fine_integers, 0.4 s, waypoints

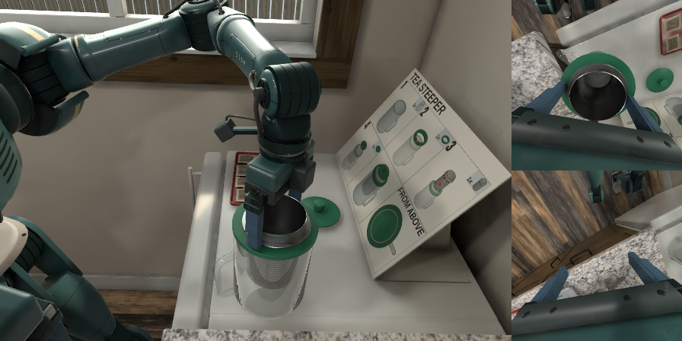R 370 -191 250, 0 0 -100, 0 100 0, 110. L 498 168 194, 0 -1 -100, 29 96 -1, 110. Base. Camera 570 -236 592, -21 77 -61, 96 29 4
37026,-19054,24988,1,31411,7,11000,49753,16782,19449,-4676,-31047,142,10989,0,0,0

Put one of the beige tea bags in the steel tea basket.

37044,-19036,24979,0,31415,3,11000,49539,17415,22209,-4533,-31050,125,6995,-15,-10,3
